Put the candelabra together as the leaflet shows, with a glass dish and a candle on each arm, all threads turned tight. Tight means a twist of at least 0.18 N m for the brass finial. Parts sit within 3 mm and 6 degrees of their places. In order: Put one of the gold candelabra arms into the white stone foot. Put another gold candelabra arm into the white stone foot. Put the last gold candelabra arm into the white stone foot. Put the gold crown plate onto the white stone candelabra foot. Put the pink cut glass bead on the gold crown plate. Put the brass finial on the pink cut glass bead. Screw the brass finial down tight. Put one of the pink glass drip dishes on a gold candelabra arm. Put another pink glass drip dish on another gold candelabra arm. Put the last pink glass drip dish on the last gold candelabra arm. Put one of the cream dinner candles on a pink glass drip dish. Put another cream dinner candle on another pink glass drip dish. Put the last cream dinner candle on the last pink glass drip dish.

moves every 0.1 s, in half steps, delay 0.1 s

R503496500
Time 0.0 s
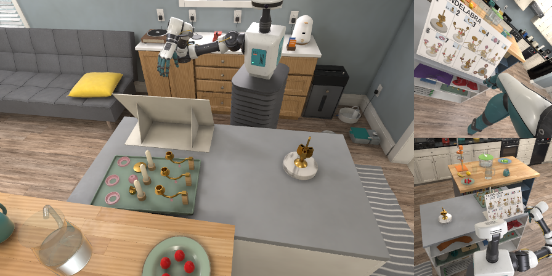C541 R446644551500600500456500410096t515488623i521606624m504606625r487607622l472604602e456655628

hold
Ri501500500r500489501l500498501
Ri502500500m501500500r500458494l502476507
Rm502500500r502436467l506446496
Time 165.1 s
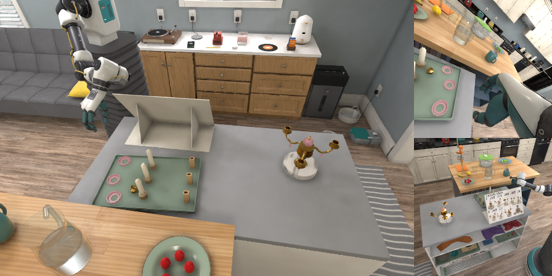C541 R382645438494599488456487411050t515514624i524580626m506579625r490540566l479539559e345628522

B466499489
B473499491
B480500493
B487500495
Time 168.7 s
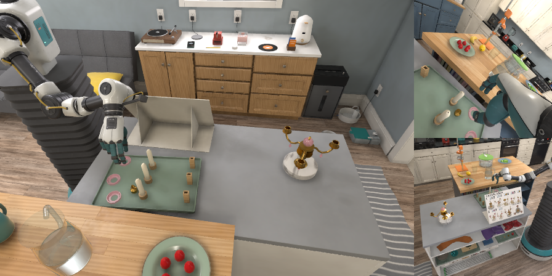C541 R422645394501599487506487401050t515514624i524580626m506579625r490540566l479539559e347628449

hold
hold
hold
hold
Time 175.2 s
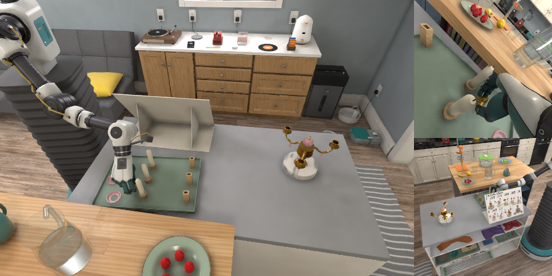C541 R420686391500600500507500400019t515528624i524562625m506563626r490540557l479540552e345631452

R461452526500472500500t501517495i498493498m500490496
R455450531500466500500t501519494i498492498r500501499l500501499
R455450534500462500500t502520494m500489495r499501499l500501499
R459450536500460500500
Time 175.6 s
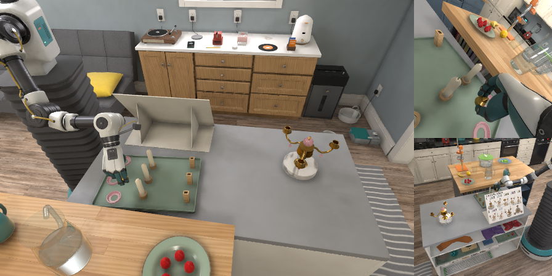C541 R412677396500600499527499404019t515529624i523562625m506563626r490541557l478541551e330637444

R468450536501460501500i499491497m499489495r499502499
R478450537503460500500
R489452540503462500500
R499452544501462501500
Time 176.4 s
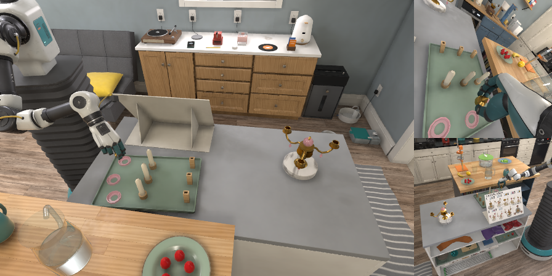C541 R409658411500600499573499431019t515529624i524562625m506563625r489543556l478542551e311629427

R527458538500468500500
R523466534501474499500
R514474525501482499500
R509482517500488500500
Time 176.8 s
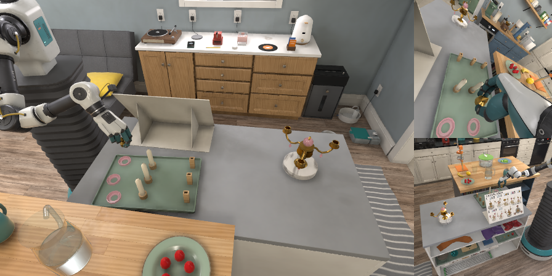C541 R414651418501600500586499448019t515529624i524562625m506563625r489543556l478542551e315628427

R504488510500494500500
Rt500520494i498492498
R500496503
hold
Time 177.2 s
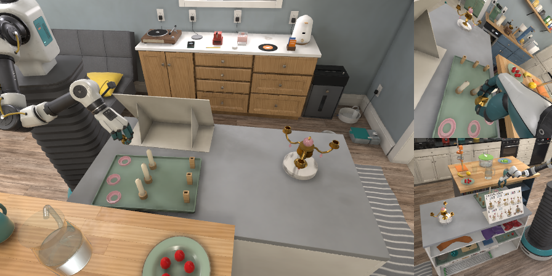C541 R414650420500600500588500452019t515529624i524562625m506563625r489543556l478542551e316628427

hold
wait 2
R500498503
hold
hold
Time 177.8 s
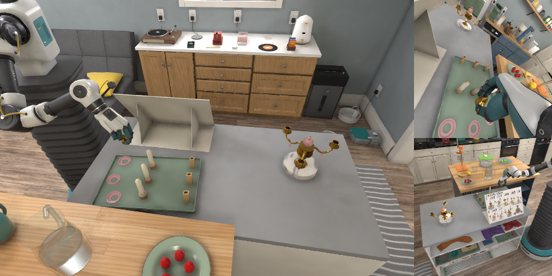C541 R414650420501600500588500452019t514529624i523562625m506563625r489543556l478542551e316628427

hold
R500496503 B501502498
B504508491
B507517482
B511526472
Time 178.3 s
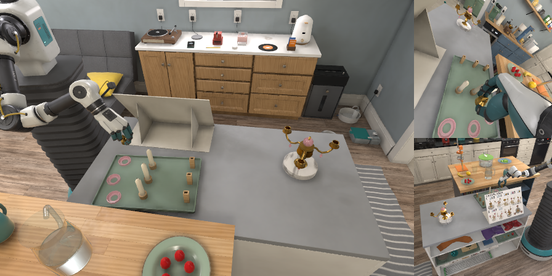C541 R414650419501600500587500451019t514529624i523562625m506563625r489543556l478542551e316628429

B516534463
B520542455
B523548447
B526553441
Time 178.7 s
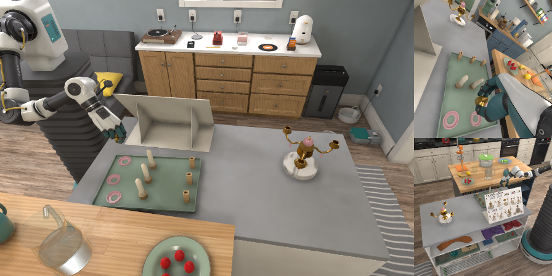C541 R407650422501600500581499442019t514529624i523562625m506563625r489543556l478542551e311629442

B529557437
B530560434
B531561432
B531562431
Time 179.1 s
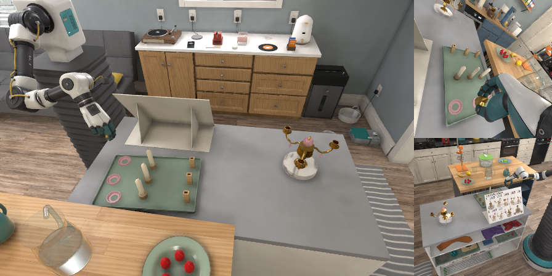C541 R396650427501600500569499428019t514529624i523562625m506563625r489543556l478542551e305628464

B530561433
B529558436
B528555439
B526551443
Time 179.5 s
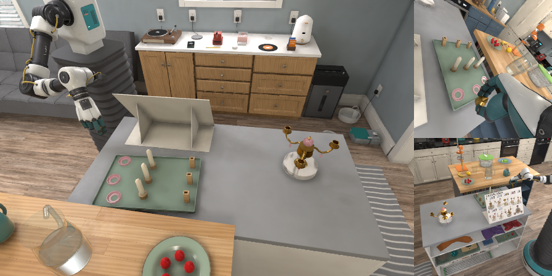C541 R386650435501600500553499415019t514529624i523562625m506563625r489543556l478542551e303628489

B522545450
B518538458
B514530467
B510522476
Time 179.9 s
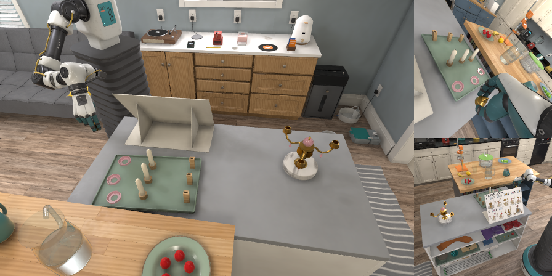C541 R379650442500600500540500408019t514529624i523562625m506563625r489543556l478542551e305628508

B505513486
B502506494
B503502499
B506503501
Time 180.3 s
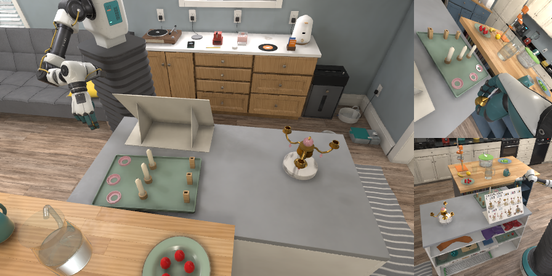C541 R377650444500600500535500406019t514529624i523562625m506563625r489543556l478542551e306628514

B510506500
B514509499
B518512499
B522515499
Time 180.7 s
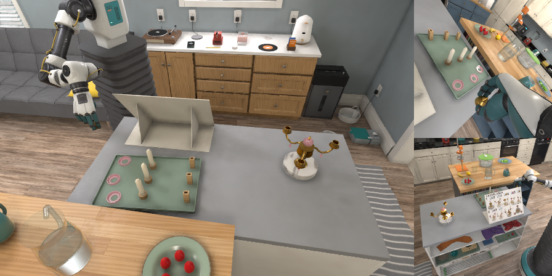C541 R380650443501600500535499406019t514529624i523562625m506563625r489543556l478542551e311628514

B525516498
B528518498
B532521498
B535523498
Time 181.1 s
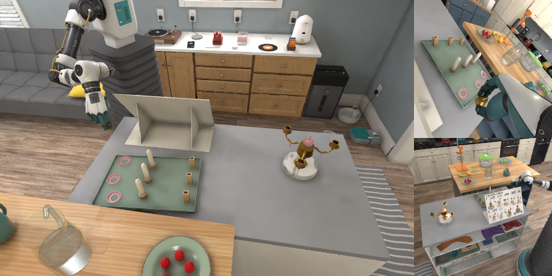C541 R392650443501600500535499406019t514529624i523562625m506563625r489543556l478542551e323628513

B538525497
B541527497
B542528497
B545529497
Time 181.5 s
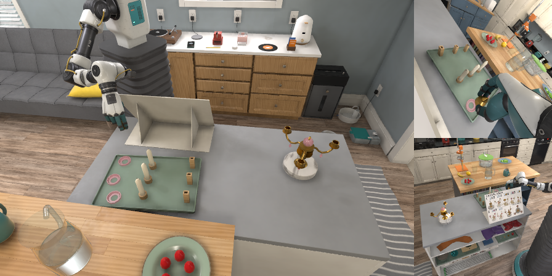C541 R408650442501600500534500406019t514529624i523562625m506563625r489543556l478542551e342628512

B548531497
R503498500 B549532497
B550533496
B552534496
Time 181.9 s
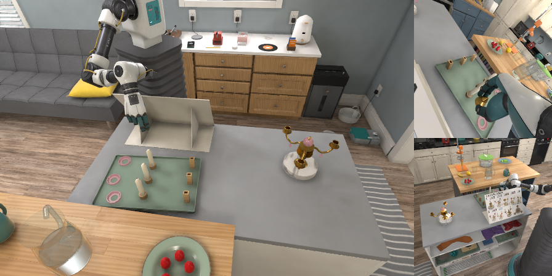C541 R433650439501600500533500406019t514529624i523562625m506563625r489543556l478542551e365628511

B553534497
B553534497
B554535496
B554535496
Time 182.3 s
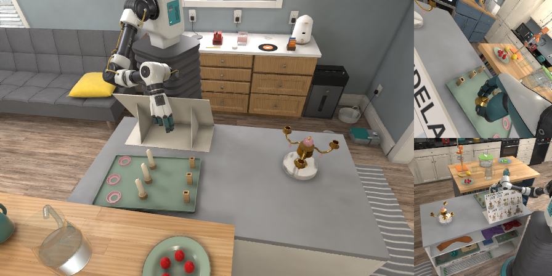C541 R458650437501600500532500405019t514529624i523562625m506563625r489543556l478542551e391628509

B554535496
B553535496
B552534497
B552534497
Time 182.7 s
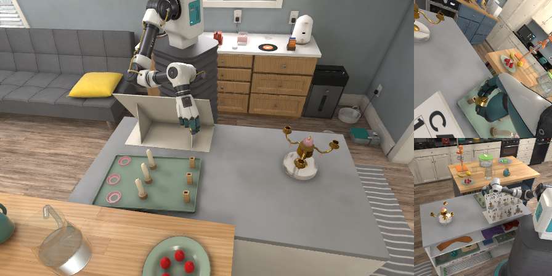C541 R484650433500600500531500405019t514529624i523562625m506563625r489543556l478542551e417628507

B550533497
B549532496
B546530497
B544529497
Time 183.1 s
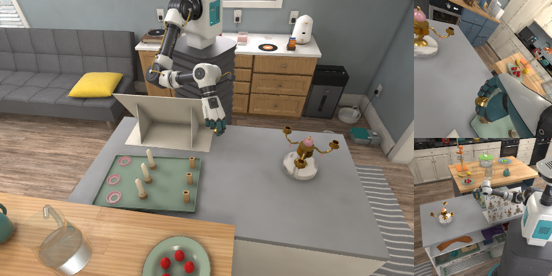C541 R508650430500600500530500405019t514529624i523562625m506563625r489543556l478542551e442628504

B542527497
B540525497
B536524498
B533522498
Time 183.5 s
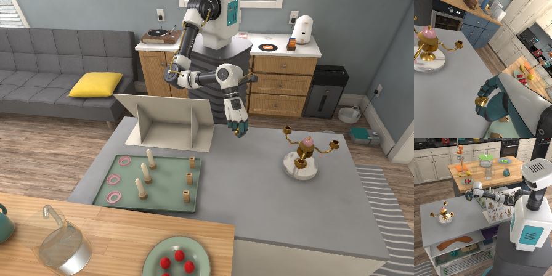C541 R528650428500600500529500404019t514529624i523562625m506563625r489543556l478542551e463628502

B530520498
B527517498
B524515498
B520513498
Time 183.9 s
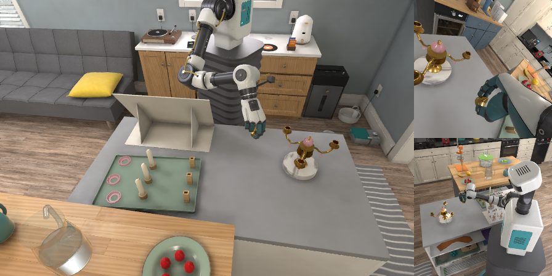C541 R543650426500600500529500404019t514529624i523562625m506563625r489543556l478542551e478628500

B516511499
B512508499
B508505500
B504503500
